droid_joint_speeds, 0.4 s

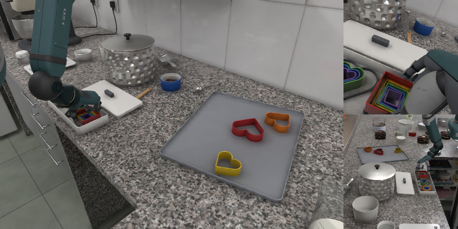R joints -37 75 136 -73 37, 308 228 42, -7 40 -91, 99 15 -1, 42, tips 15 7 124, 15 86 125, 6 43 68. Torso joints 896. Base. Camera 190 -519 498, 43 71 -56, 84 -53 -3

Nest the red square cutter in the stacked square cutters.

[0.00, 0.09, -0.07, -0.01, 0.00, 0.71, 0.000, 0.000, 0.000, 0.000, 0.000, 0.000, 0.000, 0.000, 0.000, 0.000, 0.000, 0.000, 0.000]
